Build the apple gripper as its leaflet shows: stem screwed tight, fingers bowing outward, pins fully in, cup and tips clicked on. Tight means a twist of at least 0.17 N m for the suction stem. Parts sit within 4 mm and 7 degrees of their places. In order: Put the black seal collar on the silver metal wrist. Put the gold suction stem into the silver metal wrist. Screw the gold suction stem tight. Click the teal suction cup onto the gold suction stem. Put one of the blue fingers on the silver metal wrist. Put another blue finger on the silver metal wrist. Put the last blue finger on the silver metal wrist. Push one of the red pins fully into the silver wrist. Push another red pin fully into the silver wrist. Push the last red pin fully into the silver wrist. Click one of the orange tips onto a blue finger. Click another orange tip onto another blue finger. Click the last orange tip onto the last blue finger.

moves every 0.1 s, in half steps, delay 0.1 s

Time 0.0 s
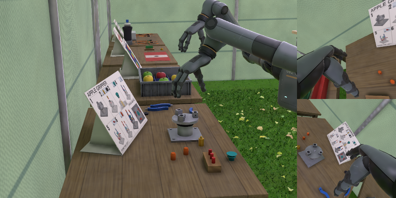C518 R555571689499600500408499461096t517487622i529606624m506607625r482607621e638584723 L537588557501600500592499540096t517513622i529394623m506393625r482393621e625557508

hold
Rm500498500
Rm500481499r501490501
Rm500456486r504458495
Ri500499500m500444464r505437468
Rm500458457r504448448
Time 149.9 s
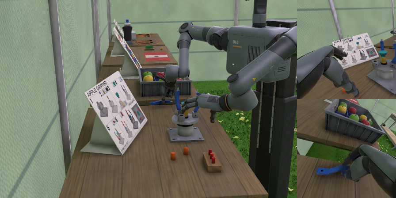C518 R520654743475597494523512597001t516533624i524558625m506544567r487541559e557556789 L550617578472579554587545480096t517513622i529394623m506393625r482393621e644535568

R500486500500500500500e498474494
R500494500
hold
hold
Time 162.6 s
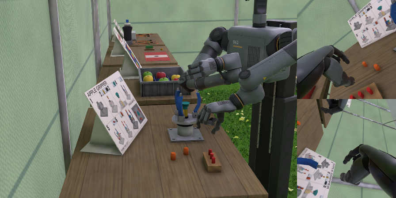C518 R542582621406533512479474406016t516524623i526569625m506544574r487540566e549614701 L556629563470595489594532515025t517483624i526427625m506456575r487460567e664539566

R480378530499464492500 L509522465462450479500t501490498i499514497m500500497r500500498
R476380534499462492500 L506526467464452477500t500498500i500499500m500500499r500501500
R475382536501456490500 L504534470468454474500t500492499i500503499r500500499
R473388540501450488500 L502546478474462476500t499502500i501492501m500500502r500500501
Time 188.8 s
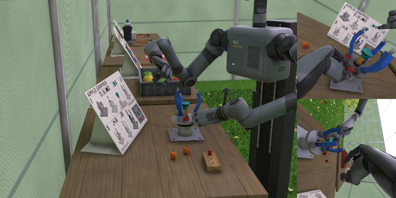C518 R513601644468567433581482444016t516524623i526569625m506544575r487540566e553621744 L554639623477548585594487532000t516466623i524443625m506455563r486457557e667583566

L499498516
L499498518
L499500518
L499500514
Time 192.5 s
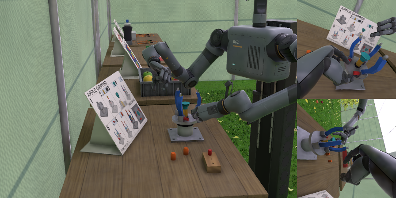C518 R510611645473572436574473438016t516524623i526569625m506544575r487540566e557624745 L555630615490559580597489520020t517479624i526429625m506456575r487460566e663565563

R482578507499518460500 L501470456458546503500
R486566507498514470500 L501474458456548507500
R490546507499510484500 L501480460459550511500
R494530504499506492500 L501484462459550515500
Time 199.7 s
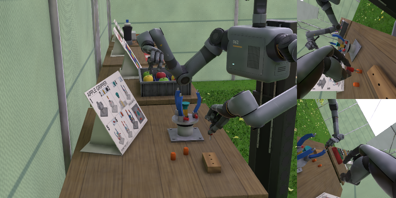C518 R507583647486578439555454430016t516524623i526569625m506544575r487540566e544614738 L559631569450585516504521402000t516464623i524442625m506455564r486458556e660572563

R500470500
R500486500
hold
hold
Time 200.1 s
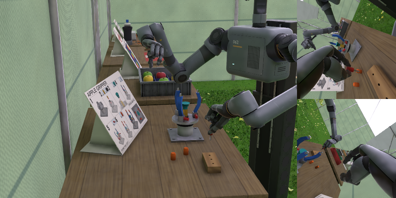C518 R507579647486578438555454430016t516524623i526569625m506544575r487540566e542613737 L559631569450585516504521402000t516464623i524442625m506455564r486458556e660572563

hold
B496500495
B483500481
R502498504 L500498504 B469501463
R509494513 B460502450
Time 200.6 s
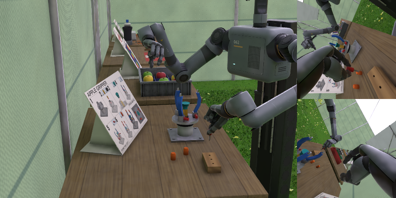C518 R508580652485578439552454428016t516524623i526569625m506544575r487540566e545613741 L559632573450585518501521402000t516464623i524442625m506455564r486458556e660572565

Lt508481493 B460502450
L503494506498500500500 B469501464
L496504493 B485500484
R490506482
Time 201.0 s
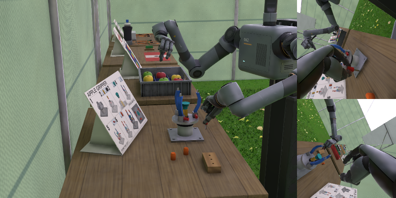C518 R520578681476577441543454422016t516524623i526569625m506544575r487540566e568613763 L558629595452585523488520403000t518465624i524442625m506455564r486458556e656572572

Lt505486495i499514494
L497504497t503491497i499510496m500500499
hold
Li499510497
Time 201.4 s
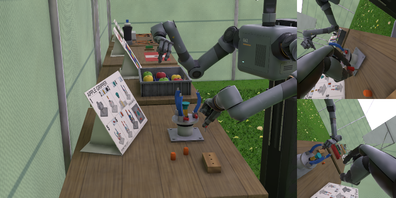C518 R518579678477578441543454422016t516524623i526569625m506544575r487540566e567613762 L558631592453585523489521403001t519466624i525442625m506455563r486458556e657572572

hold
hold
Lt501490497
hold
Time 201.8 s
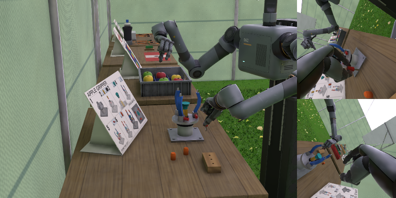C518 R518579678477578441543454422016t516524623i526569625m506544575r487540566e567613762 L558631592453585523489521403001t519466624i525441625m506455563r486458556e657572572

R503500503 L503496503
R500508500 L502486501
R496520491500500498500 L502476501500502498500
R492538481501500496500 L514460509496512491500i499511496
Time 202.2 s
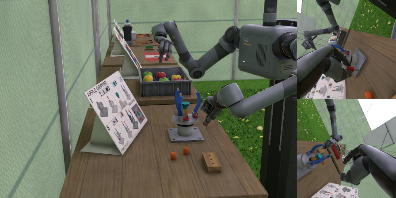C518 R518581677477578441543454423016t516524623i526569625m506544575r487540566e567613762 L558628593453585524488520403001t518465624i525441625m506455563r486458556e657571572

R490558476503500493500 L534448523490526482500t501489497
R487578470506500488500 L559448544482540473500t502488497i499513495
R483594463506500482500 L577460564476548469500t502486496i499514494
R480602459507500478500 L581474574472552469500t503484495i499516493
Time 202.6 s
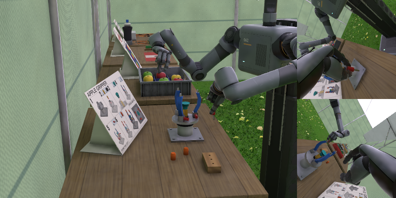C518 R515597671485581444539453421016t516524623i526569625m506544575r487540566e570616759 L570618602474594522466513407000t517465624i524442625m506455563r486458556e655562571

R477606456507500476500 L575484577468554470500t503482494i499517493
R477606454506502474500 L563494578465554473500t504481493i499518492
R479608456506502474500 L551500578462556476500t504480493i498519492
R480606457507500476500 L539502581460556478500
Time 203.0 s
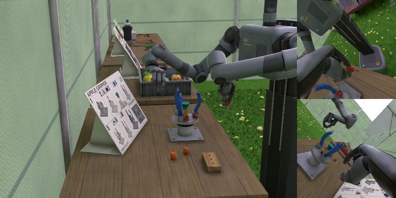C518 R511621661501586448530451418016t516524623i526569625m506544575r487540566e569618752 L585617617498600503433500426000t516465623i524442625m506455563r486458556e647558573

R480598459506500480500 L529504580459554483500
R484586465503500485500 L516510578458554489500e397488542
R487568472502500491500 L506512577457554493500t505484495i499516493e385484562
R492544481501502496500 L491512576456552498500t506482494i499518492e383466579
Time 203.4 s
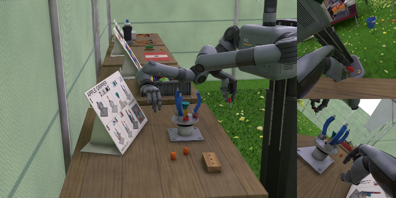C518 R507639653512587451524450417016t516524623i526569625m506544575r487540566e567616743 L589618632501596472409489460000t516465623i524442625m506455563r486458556e625556582

R496526491 L480516574458552504500e384444603
R500512498 L467520571459554508500e393434623
R500502500 L456522566460554511500e408438643
L440526559462554515500e426462642
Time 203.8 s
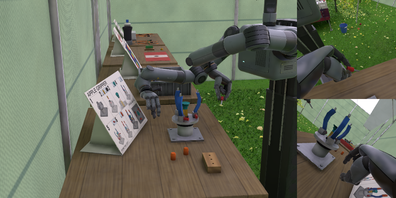C518 R507643652512586451523450417016t516524623i526569625m506544575r487540566e567616741 L581622647480582446402479503000t516465624i524443625m506455563r486458556e602544608

L429532556464552521500e445480642
L416538546466552522500e462490636
L410542535471550523500e475506621
L419542521478542521500e486520581
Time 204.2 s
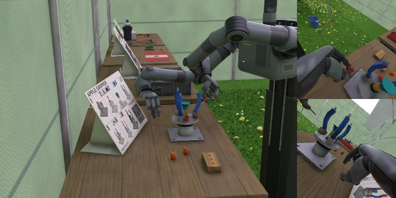C518 R507643652511587451523450417016t516524623i526569625m506544575r487540566e567616741 L562629656448561441415471545000t516465624i524443625m506455563r486458556e592542637

L434542507486532518500e491532541
L454534494493520512500e493532516
L471528490497512507500
L484520491
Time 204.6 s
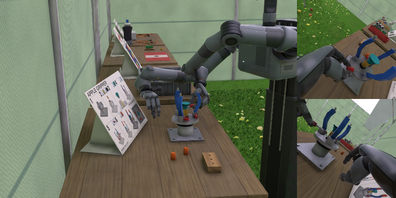C518 R507643652511587451523450417016t516524623i526569625m506544575r487540566e567616741 L551636656433551446427468561000t516465624i524443625m506455563r486458556e591548643

L493512496t505483494i499516493
L495508497500500500500t504489497i499511496
L497506497t504491498i499509497
hold
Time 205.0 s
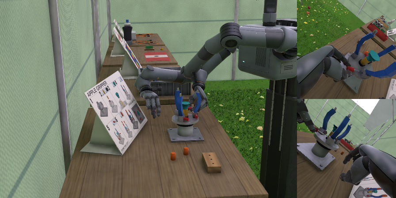C518 R507643652511587451523450417016t516524623i526569625m506544575r487540566e567616741 L549638655432550446428468561000t517465624i524442625m506455563r486458556e590550643

L500500500
Lt503490497
hold
hold
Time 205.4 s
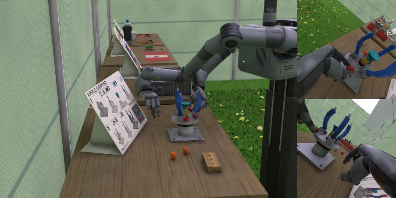C518 R507643652511587451523450417016t516524623i526569625m506544575r487540566e567616741 L549638655432551447428468561001t518465624i524442625m506455563r486458556e590550643

hold
L497500497502502500500
L494502493501506498500
L492504492501508498500
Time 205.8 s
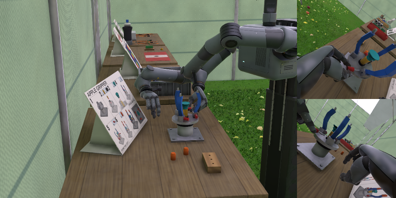C518 R507643652511587451523450417016t516524623i526569625m506544575r487540566e567616741 L549639655432552448429468563001t518465624i524442625m506455563r486458556e591549642

L490504492501508498500
L492500494501504498500
L493500496
L495500495
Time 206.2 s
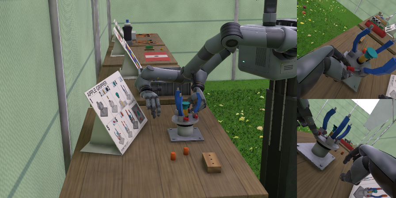C518 R507643652511587451523450417016t516524623i526569625m506544575r487540566e567616741 L547639653431553451430468565001t518465624i524442625m506455563r486458556e591549641

L495500495
L495500495
L493500496
hold
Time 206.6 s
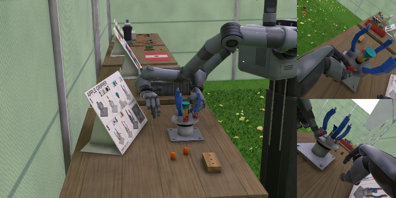C518 R507643652511587451523450417016t516524623i526569625m506544575r487540566e567616741 L545639652431553451430468565001t518465624i524442625m506455563r486458556e591549641

hold
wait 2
L498500499
L495500495
L490500492
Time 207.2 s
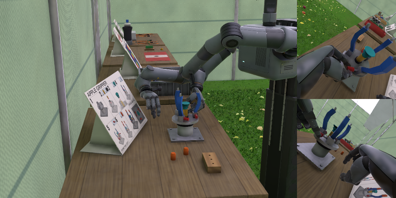C518 R507643652511587451523450417016t516524623i526569625m506544575r487540566e567616741 L545639652431553451430468565001t518465624i524442625m506455563r486458556e591549641

L488498491
L488500491t501490497
L488500491
L488500493
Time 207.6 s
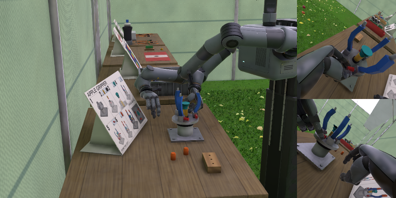C518 R507643652511587451523450417016t516524623i526569625m506544575r487540566e567616741 L542639650431553451430469565000t517465624i524442625m506455563r486458556e591549640

L492500494
hold
Lt504489497i499512496m500500501
Lt504487496i499514494
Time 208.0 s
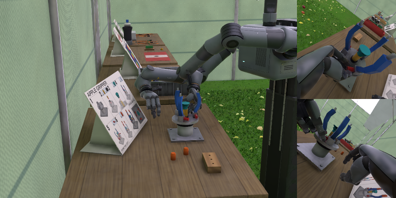C518 R507643652511587451523450417016t516524623i526569625m506544575r487540566e567616741 L541639649431553451430469565000t516465624i524442625m506455563r486458556e591549640

Lt504486496i499515494
Lt504483494i498518492
Lt505481493i499519492
L498500500t504485495i499514494
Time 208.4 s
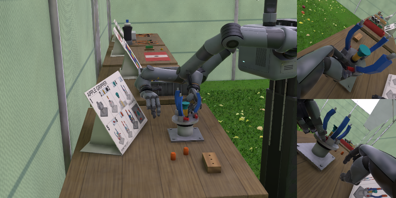C518 R507643652511587451523450417016t516524623i526569625m506544575r487540566e567616741 L541639649431553451430469565000t516464623i524442625m506455564r486458556e591549640

Lt501495499i499505498
Lt500501500i500499500
Lt500502500i500499500
Lt500503500i500499500
Lt501503500i500498500
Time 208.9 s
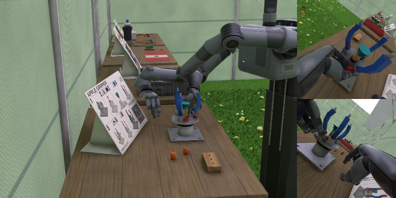C518 R507643652511587451523450417016t516524623i526569625m506544575r487540566e567616741 L541639649431553451430468565003t515467624i525440625m506455564r486458556e591550640

Lt501506500i501495500m500500502r500501502
Lt501506500i501493500m500501505r500501505
Li501492500m500502507r500500506
Li501493500m500501507r500501505
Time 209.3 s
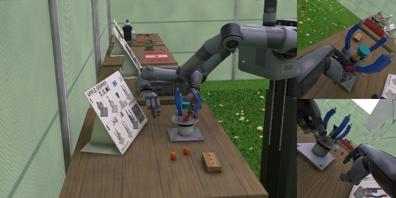C518 R507643652511587451523450417016t516524623i526569625m506544575r487540566e567616741 L541639649431553451430468565010t516473624i525436624m506456568r487458561e591549640

L502500500m500500506r500501505
L507496504i500495501r500501504
L514490509
L526480516m500500501
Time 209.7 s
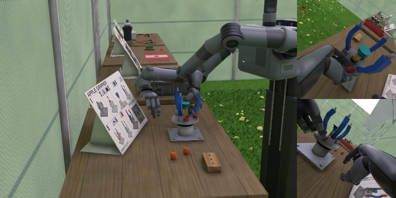C518 R507643652511587451523450417016t516524623i526569625m506544575r487540566e567616741 L542638650431553451430469565014t516474624i526430625m506456574r487459566e591549640

L534474523i500503500r500500501
L530476522t500499500i499504500
L520484514
L510492506
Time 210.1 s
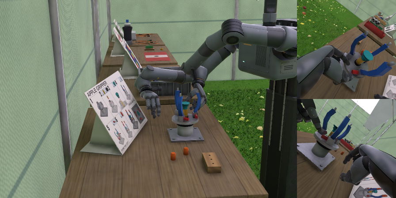C518 R507643652511586451523450417016t516524623i526569625m506544575r487540566e567616741 L548634654431553451431468565012t516473624i525433625m506457575r487459567e591545640

Li500501500
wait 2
Lt500501500i500498500m500500501
Lt500510502i501488502m500499512
Lt500524502i502477502m500490532
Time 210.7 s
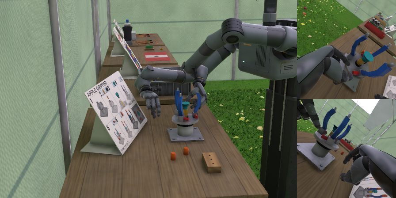C518 R507643652511587451523450417016t516524623i526569625m506544575r487540566e567616741 L548633655431553451430469565011t517473624i525434625m506457575r487459567e591544640

Lt500532500i503467499m500461546
Lt501530496i502474497m500440536
Li502483496m500455518
Lm500474501
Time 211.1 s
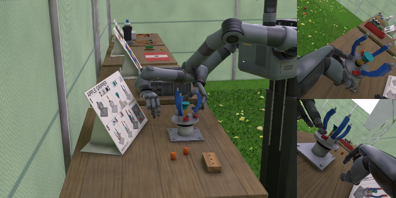C518 R507643652511587451523450417016t516524623i526569625m506544575r487540566e567616741 L548633655431553451430469565085t517507624i529399625m506411625r487459567e591544640

Lt500504499i500496499m500488499
hold
L503500497t500489502i499509501m500506500
L513498493502502500500t500483502i499512502m500512500
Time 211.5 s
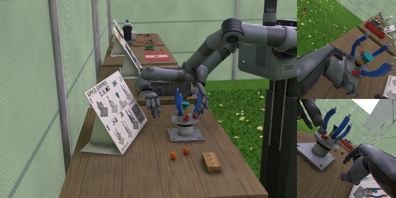C518 R507643652511587451523450417016t516524623i526569625m506544575r487540566e567616741 L548633655431553451430469565096t517513622i529394623m506394625r487459567e591544640

L525494484503506497500t500483501i499511501m500512500
L541488472504510493500t500489500i499511500m500511500
L556486458506514490500t500489500i499511500m500512500
L568484447507518488500i499510500m500512500
